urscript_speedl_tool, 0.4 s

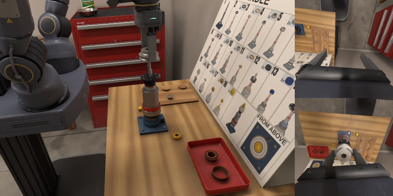R -7 216 610, 0 100 0, -28 0 96, 57. L -27 140 1022, 0 100 0, -14 0 99, 110. Base. Camera 481, -3 52 86, 100 5 0

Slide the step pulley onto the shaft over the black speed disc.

speedl(in_tool([-0.001, 0.003, 0.008, 0.00, 0.00, 0.21]), a=5) # right
rq_move(145) # right
speedl(in_tool([0.000, 0.000, 0.000, 0.00, 0.00, 0.00]), a=5) # left
rq_move(0) # left
set_base([0.000, 0.000, 0.000])
